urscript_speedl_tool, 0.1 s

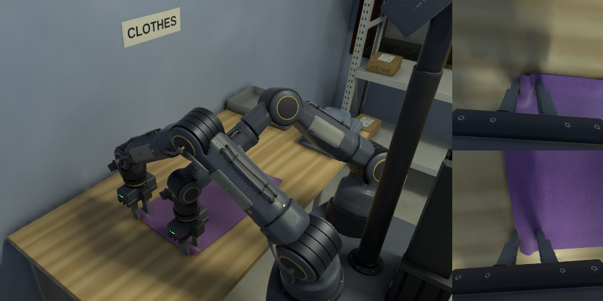R -71 828 774, 5 100 5, 62 -7 78, 30. L -230 827 909, 4 100 5, 62 -6 78, 28. Base. Camera 842, 2 55 84, 100 -3 0

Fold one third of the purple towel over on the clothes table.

speedl(in_tool([-0.001, 0.003, 0.004, -0.06, 0.01, 0.00]), a=5) # right
rq_move(193) # right
speedl(in_tool([-0.001, 0.007, 0.000, -0.05, -0.03, 0.00]), a=5) # left
rq_move(194) # left
set_base([0.000, 0.000, 0.00])
